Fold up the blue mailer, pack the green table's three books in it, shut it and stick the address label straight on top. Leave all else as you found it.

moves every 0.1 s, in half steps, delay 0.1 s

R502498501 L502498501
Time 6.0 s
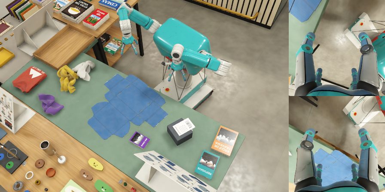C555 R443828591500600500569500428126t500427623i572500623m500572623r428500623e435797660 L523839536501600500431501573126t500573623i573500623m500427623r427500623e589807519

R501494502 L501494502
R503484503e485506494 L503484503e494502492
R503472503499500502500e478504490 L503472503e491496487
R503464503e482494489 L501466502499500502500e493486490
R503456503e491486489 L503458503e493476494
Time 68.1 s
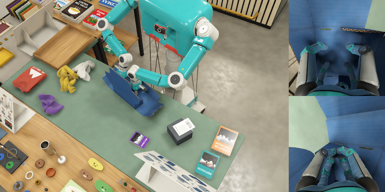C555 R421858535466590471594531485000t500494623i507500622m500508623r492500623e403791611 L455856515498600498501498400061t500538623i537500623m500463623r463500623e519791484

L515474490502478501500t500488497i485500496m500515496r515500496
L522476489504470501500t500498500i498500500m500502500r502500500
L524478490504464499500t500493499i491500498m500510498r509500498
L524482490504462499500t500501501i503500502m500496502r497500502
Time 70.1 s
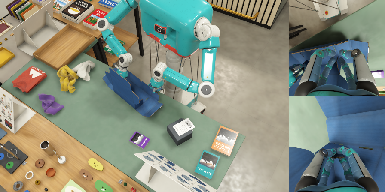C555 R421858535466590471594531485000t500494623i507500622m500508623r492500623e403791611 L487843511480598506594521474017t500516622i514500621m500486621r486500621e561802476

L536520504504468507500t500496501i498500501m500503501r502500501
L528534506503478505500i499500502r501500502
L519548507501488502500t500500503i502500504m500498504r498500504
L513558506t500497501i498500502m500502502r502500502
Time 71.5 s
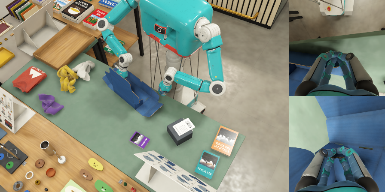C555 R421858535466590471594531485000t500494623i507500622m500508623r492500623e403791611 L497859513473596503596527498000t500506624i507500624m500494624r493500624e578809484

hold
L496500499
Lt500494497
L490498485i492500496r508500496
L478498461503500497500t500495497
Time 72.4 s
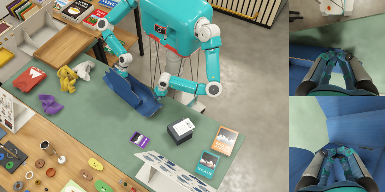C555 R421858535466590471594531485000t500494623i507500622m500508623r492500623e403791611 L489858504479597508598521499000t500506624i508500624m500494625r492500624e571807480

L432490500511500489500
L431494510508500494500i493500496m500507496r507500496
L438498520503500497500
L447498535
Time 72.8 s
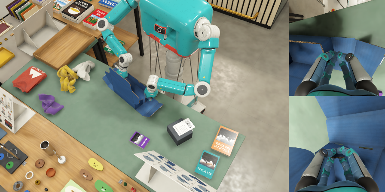C555 R421858535466590471594531485000t500494623i507500622m500508623r492500623e403791611 L475857505485598515599515500000t500506624i508500624m500494625r492500624e554806480

L457498542t500495497
L471500544
L485502533
L492500514
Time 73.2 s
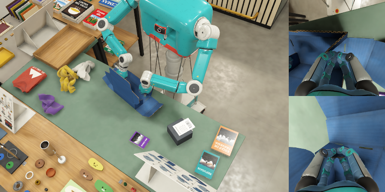C555 R421858535466590471594531485000t500494623i507500622m500508623r492500623e403791611 L467857514486598515599515500000t500506624i507500624m500494624r492500624e544807484

Lm500507496
hold
hold
L498460493503500503500t500497498i495500497m500506497r505500497
L500426485507500506500t500500498i499500498m500501498r502500498
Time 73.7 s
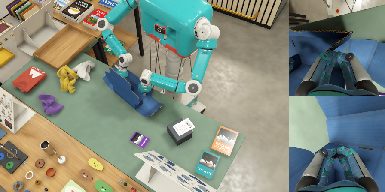C555 R421858535466590471594531485000t500494623i507500622m500508623r492500623e403791611 L467857514485598515599515500000t500506624i507500624m500493624r492500624e543808485

L515438463508500508500t500509499i508500499m500491499r492500499
L534470439512500510500t500505499i505500499m500495499r496500499
L546492424513500512500t500512500i512500500m500488500r488500500
L548502418515500514500t500505500i506500500m500494500r494500500
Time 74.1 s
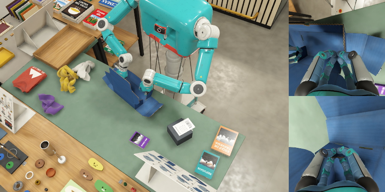C555 R421858535466590471594530485000t500494623i507500622m500508623r492500623e403791611 L470845507479596521598521501010t500512623i511500623m500489623r489500623e550804479

L550508418515500514500t500511500i512500500m500487500r488500500
L551510423515500514500t500504500i505500500m500495500r495500500
L553516428517500515500t500511500i511500500m500488500r488500500
L554522434517500515500t500504500i505500500m500495500r495500500
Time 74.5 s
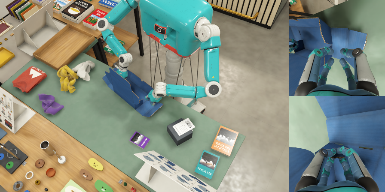C555 R421858535466590471594531485000t500494623i507500622m500508623r492500623e403791611 L481846490469590531595531504029t500522623i521500623m500479623r479500623e569802476

L550530441516500517500t500511500i512500500m500488500r488500500
L545540450518500517500t500503500i504500500m500496500r496500500
L524560473517500515500t500511500i511500500m500489500r489500500
L503572497515500514500t500509500i509500500m500490500r490500500
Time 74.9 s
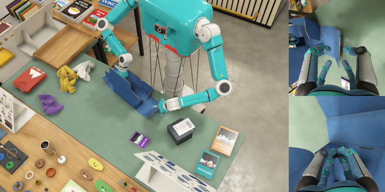C555 R421858535466590471594531485000t500494623i507500622m500508623r492500623e403791611 L492852478458580543590542509047t500530623i530500623m500470623r470500623e582802478

L495550505
L496518501i505500500r495500500
hold
hold
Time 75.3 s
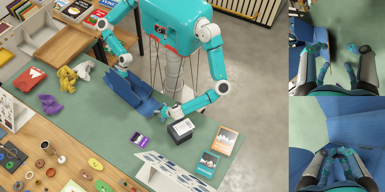C555 R421858535466590471594531485000t500494623i507500622m500508623r492500623e403791611 L493862478453574548587547512065t500539623i538500623m500461623r461500623e581807482

L473500522
L451498542
L445484547
L451468540
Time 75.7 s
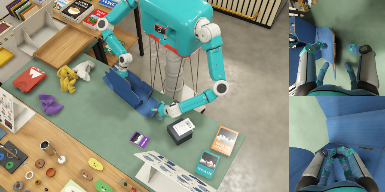C555 R421858535466590471594531485000t500494623i507500622m500508623r492500623e403791611 L487862483453574548587547512066t500539623i539500623m500460623r461500623e578808483

L459452534
L467440530
L466436532502500501500
L461442535
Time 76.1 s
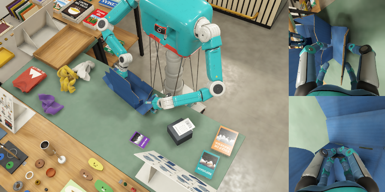C555 R421858535466590471594531485000t500494623i507500622m500508623r492500623e403791611 L479853491453575547587547512066t500540623i539500623m500460623r460500623e574808482

L453450541
L458464538r502500500
L495494503502500501500
L537520463503500503500r503500500
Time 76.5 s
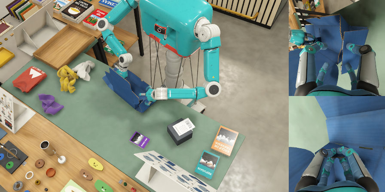C555 R421858535466590471594530485000t500494623i507500622m500508623r492500623e403791611 L471842499453574547587547512066t500540623i539500623m500460623r458500623e567807480

L568522450505500505500
L580510460505500505500r503500500
L583502469505500504500
L584502474505500504500r501500500
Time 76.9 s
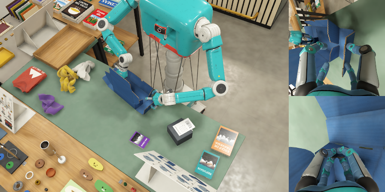C555 R421858535466590471594531485000t500494623i507500622m500508623r492500623e403791611 L483845491451572549586550514066t500540623i539500623m500460623r461500623e580806481

L580512481505502505500r499500500
L572526489505502505500
L544554498505500504500
L515572504505500504500
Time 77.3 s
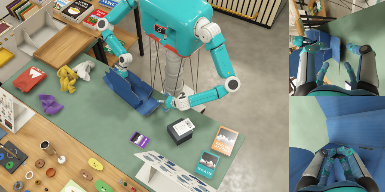C555 R421858535466590471594531485000t500494623i507500622m500508623r492500623e403791611 L501848487448568552584552515066t500540623i539500623m500460623r461500623e595803485

L501550504
L498518501
hold
hold
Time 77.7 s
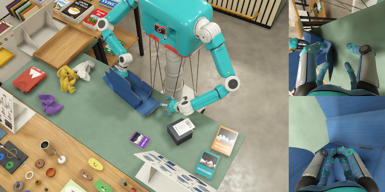C555 R421858535466590471594530485000t500494623i507500622m500508623r492500623e403791611 L503858488447565554583554516066t500540623i539500623m500460623r461500623e595807489

L469492491495500495500
L440488485491500489500
R500532506505500495500 L425496485491500489500
L425506485494500492500
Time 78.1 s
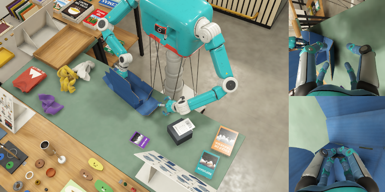C555 R421858535466589471594531485000t500494623i507500622m500508623r492500623e403791611 L497857487449569551585551514066t500540623i539500623m500461623r461500623e590807486

L435514496495500495500
L445516510
L453510520497498497500
L458500524
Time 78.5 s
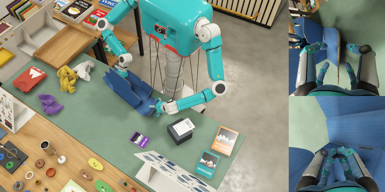C555 R421858535466590471594530485000t500494623i507500622m500508623r492500623e403791611 L484860486453573549587548512066t500540623i539500623m500460623r461500623e576809483

L467482522
L476466518
L481458517
L478458521
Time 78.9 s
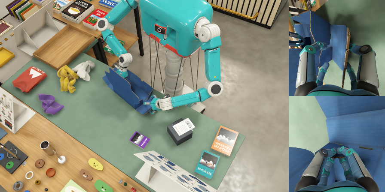C555 R421858535466590471594530485000t500494623i507500622m500508623r492500623e403791611 L477856491453574547587547513066t500540623i539500623m500460623r460500623e571810483

L473462522
L473468524
L481480515r501500500
L490494506
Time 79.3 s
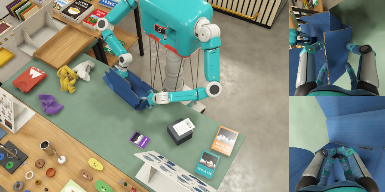C555 R421858535466590471594530485000t500494623i507500622m500508623r492500623e403791611 L472848495453575547587547513066t500540623i539500623m500460623r459500623e568808482

L496500501r502500500
hold
Lr502500500
hold
L495500503r503500500
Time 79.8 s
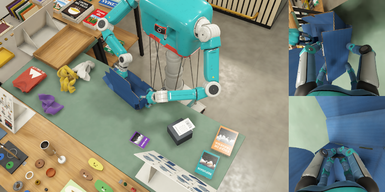C555 R421858535466590471594530485000t500494623i507500622m500508623r492500623e403791611 L472847496453574547587547513066t500540623i539500623m500460623r459500623e568808481

L484490512
L481484515
L511494491502502501500
L550506462503502503500
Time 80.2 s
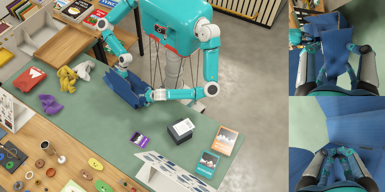C555 R421858535467590471594530485000t500494623i507500622m500508623r492500623e403791611 L470845498453574547587548512066t500540623i539500623m500460623r459500623e566808481

L577504455505500504500r503500500
L585494464505500505500
L585494470505500505500r499500500
L586502474505500504500
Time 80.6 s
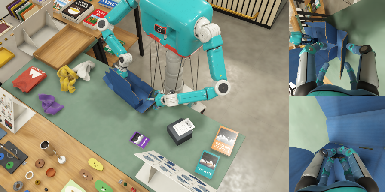C555 R421858535466590471594530485000t500494623i507500622m500508623r492500623e403791611 L487845490450571550585550514066t500540623i539500623m500460623r462500623e581806481

L583514479505500504500
L575530484i499500500m500501500r501500500
L546558492t500496499i494500499m500507499r507500499
L515574500499502498500t500500501i499500500m500501500r501500500
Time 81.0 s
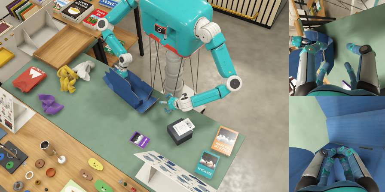C555 R421858535466590471594530485000t500494623i507500622m500508623r492500623e403791611 L504850486449569551584552515066t500540623i539500623m500461623r461500623e596803485

L501552502t500496499i494500499m500506499r505500499
L498518499t500501501i502500501m500498501r497500501
Lm500498500
hold
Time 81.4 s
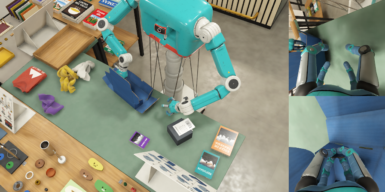C555 R421858535466590471594530485000t500494623i507500622m500508623r492500623e403791611 L505859487450569552585551514060t500537623i536500623m500464623r464500623e596806488

L494500500t500502500i503500500m500497500r497500500
L481506515502500501500
L466510532503500503500t500503500i504500500m500496500r496500500
L460510539503500503500
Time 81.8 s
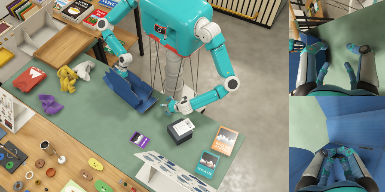C555 R421858535466590471594530485000t500494623i507500622m500508623r492500623e403791611 L503860489449569552584551515065t500540623i539500623m500461623r461500623e595807488

L460506539503500503500t500504500i504500500m500496500r496500500
L463494537505500504500t500506500i507500500m500493500r494500500
L469480537507500506500t500504500i504500500m500496500r496500500
L469474537505500505500t500509500i509500500m500488500r491500500
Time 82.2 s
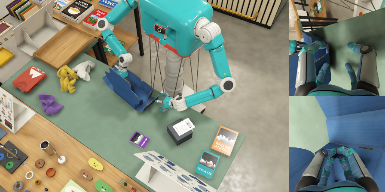C555 R421858535466590471594530485000t500494623i507500622m500508623r492500623e403791611 L495860498447565554583554516075t500545623i544500623m500457623r456500624e590811491

L468476539505500504500t500503500i503500500m500493500r496500500
L464476540503498503500t500510500i510500500m500484500r489500500
L464480540498496501500t500503500i504500500m500489500r496500500
L466488540486490498500t500508500i509500500m500484499r492500500
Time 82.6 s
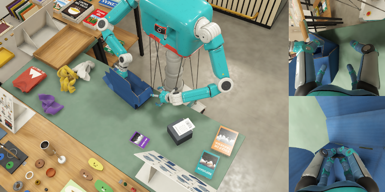C555 R421858535466590471594530485000t500494623i507500622m500508623r492500623e403791611 L488854506444562555581556519092t500552624i551500624m500447623r448500624e588813492

L469496537476484497500t500503500i504500500m500491499r497500500
L473500530471480500500t500505499i505500499m500491498r495500499
L480502521470478502500m500496499
L484504514470478502500t500502500i502500500m500498500
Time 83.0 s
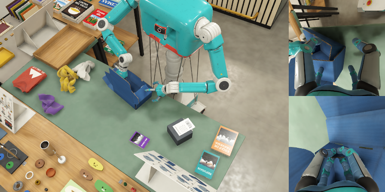C555 R421858535466590471594530485000t500494623i507500622m500508623r493500623e403791611 L482854514438570535578559519109t500557623i557500623m500435622r443500623e587816496

L487508511470478504500t500500501i500500501m500503501r500500499
L487508509469480506500t500499500i499500500m500505501r501500500
L488508507469480508500t500496500i496500500m500506501r503500500
L488508505469480508500m500508501
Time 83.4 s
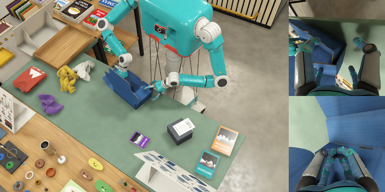C555 R422858535466590471594530485000t500494623i507500622m500508623r493500623e403791611 L479855515431572508572567517109t500558623i558500623m500435622r442500623e588822508

L486508504470482510500i495500500m500508501r506500500
L487506503475484509500i501500500m500508501
L489506501479488507500t500495500i501500500m500507501r506500500
L489504501484492504500t500501500i495500500m500506501r505500500
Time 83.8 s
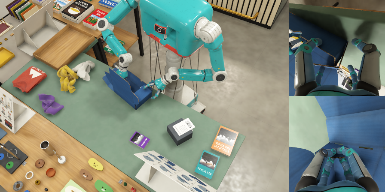C555 R422858535466590471594530485000t500494623i507500622m500508623r493500623e403791611 L477855516426565485564576513100t500555623i555500623m500441623r447500623e588827524

L490502499489494503500t500497500i488500500m500511501r509500500
L490500499493494504500t500497500i487500500m500512501r509500500
L492502500493494504500t500495500i488500500m500511500r509500500
L492500498493496504500t500494500i490500500m500510500r507500500
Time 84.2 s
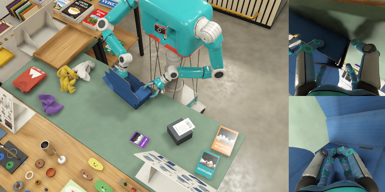C555 R422858535466590471594530485000t500494623i507500622m500508623r493500623e403791611 L475855516424561476560579510090t500551623i548500623m500448623r456500623e587828532

L490498497493496502500t500495500i491500500m500510500r506500500
L490498497493496502500t500494499i491500499m500510499r506500499
L492500498493496504500t500494500i491500499m500510499r506500499
L492500498495494505500t500493500i490500499m500510499r507500499
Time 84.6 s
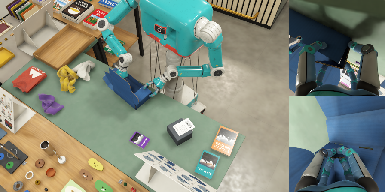C555 R422858535467590471594530485000t500494623i507500622m500508623r493500623e403791611 L474855515423557470558581507076t500545623i541500623m500455623r463500622e586829536

L492498498495494503500t500494500i490500499m500511499r507500499
L492498498t500494499i489500499m500511499r508500499
L490498497498500501500r508500499
Lr508500499
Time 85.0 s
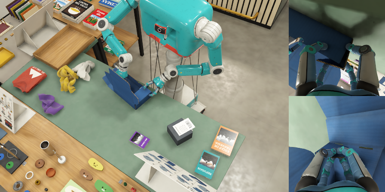C555 R422858535466590471594530485000t500494623i507500622m500508623r493500623e403791611 L474855516423555467556583506063t500537622i539500623m500461623r464500622e586829540

Lr508500499
L493500496498498499500t500498500i489500498m500508499r510500498
L488512497491500489500t500497500i488500498m500509499r511500498
L486526498483502479500
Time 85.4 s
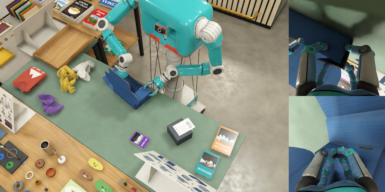C555 R422858535466590471594530485000t500494623i507500622m500508623r493500623e403791611 L473855516423554466557582504060t500535622i537500622m500462623r465500623e586829540

L489532495483502470500
L490528493489502466500m500509498
L493526490494504463500m500508498
L496522486500504463500i492500499m500509498r512500497
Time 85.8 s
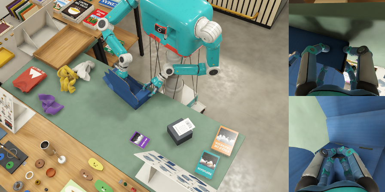C555 R421858535466589471594530485000t500494623i507500622m500508623r493500623e403791611 L473859516434565463572569494051t500529621i532500621m500464622r465500623e580830540

L497518487506504462500t500504501i493500499m500509498r513500497
R500532508 L496510491508504463500t500501500i495500499m500506499r508500498
L498508493509504467500t500503501i500500501m500500501r501500500
L502506494512504472500
